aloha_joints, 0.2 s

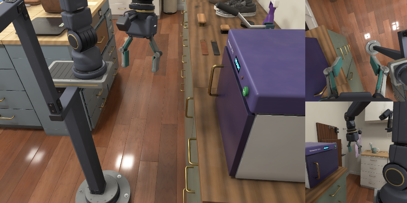R joints 31 -2 -1 115 -16 64 -100, 348 -216 263, -6 -24 -97, -96 27 0, 76. Camera 442 -763 588, -9 77 -63, 100 9 -3
[0.548, -0.043, -0.019, 2.012, -0.273, 1.108, -1.750, 0.79]

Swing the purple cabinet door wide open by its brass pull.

[0.496, -0.056, 0.032, 2.064, -0.322, 1.052, -1.761, 0.79]
